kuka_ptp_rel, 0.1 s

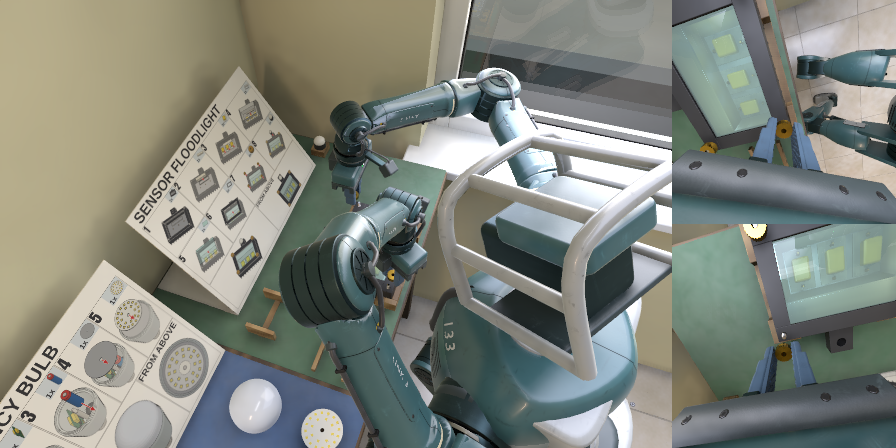R joints 92 49 -84 105 -86 97 -135, 449 -215 861, 0 0 -100, -20 98 0, 21. L joints 142 -11 -119 107 -38 50 157, 281 -87 861, 0 0 -100, -96 29 0, 21. Torso joints 243. Base. Camera 77 351 1721, 34 -46 -82, -84 -54 -5

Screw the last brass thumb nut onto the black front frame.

R: PTP_REL {A1 -0.01, A2 0.08, A3 0.03, A4 0.34, A5 0.03, A6 0.01, A7 0.27}
R: GRIP(16.9)
L: PTP_REL {A1 0.10, A2 0.33, A3 -0.13, A4 0.45, A5 -0.10, A6 -0.18, A7 -0.03}
L: GRIP(17.2)
